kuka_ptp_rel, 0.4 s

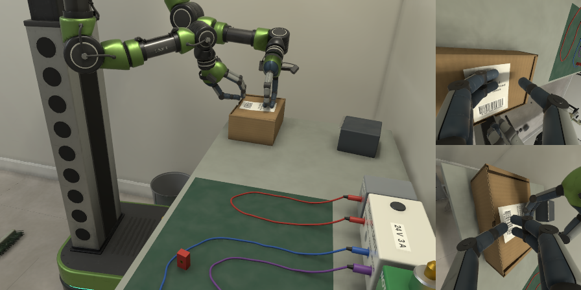R joints -30 -9 110 7 -88 31, 472 -13 115, 74 16 -65, 67 -16 72, 4, tips 0 -9 142, 12 12 146, -12 12 145. L joints -11 23 64 70 -86 85, 567 -48 111, -4 -49 -87, -15 -86 49, 33, tips 0 26 146, 12 -25 146, -12 -24 146. Torso joints 739. Base. Camera 552 -1146 504, -12 88 -45, 99 14 2

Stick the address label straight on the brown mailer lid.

R: PTP_REL {A1 -4.28, A2 -3.87, A3 2.35, A4 -3.10, A5 4.53, A6 3.58}
R: GRIP(12.9)
R: SET_thumb({thumb_x 0.0, thumb_y -2.8, thumb_z 0.8})
R: SET_index({index_x 0.0, index_y 1.2, index_z -0.3})
R: SET_middle({middle_x 0.0, middle_y 1.1, middle_z 0.1})
L: PTP_REL {A1 0.01, A2 -0.02, A3 0.05, A4 0.00, A5 -0.02, A6 0.02}
L: GRIP(54.0)
L: SET_middle({middle_x 0.0, middle_y -1.2, middle_z 0.1})
